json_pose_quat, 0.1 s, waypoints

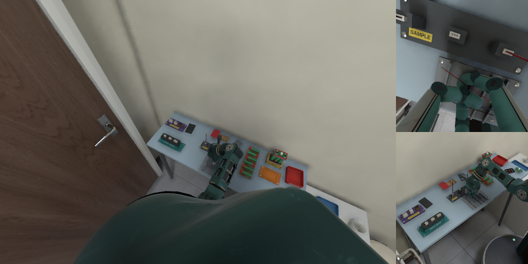R 333 -323 18, 10 2 -99, -97 -23 -10, 5, tips 0 22 117, 7 4 150, -2 1 148. Base. Head -35 55. Camera 89 -41 824, 47 -33 -82, -57 -82 0
{"arm": {"position": [0.333, -0.323, 0.018], "rotation": [0.041, -0.782, 0.621, -0.032], "gripper": 0.005, "thumb": [0.000, 0.022, 0.117], "index": [0.007, 0.004, 0.150], "middle": [-0.002, 0.001, 0.148]}, "base": [0.000, 0.000, 0.000], "head": [-0.610, 0.960]}

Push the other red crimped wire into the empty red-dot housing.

{"arm": {"rotation": [0.041, -0.788, 0.614, -0.032], "gripper": 0.000, "thumb": [0.000, 0.022, 0.119], "index": [0.000, 0.000, 0.147], "middle": [0.000, 0.000, 0.147]}, "head": [-0.598, 0.960]}
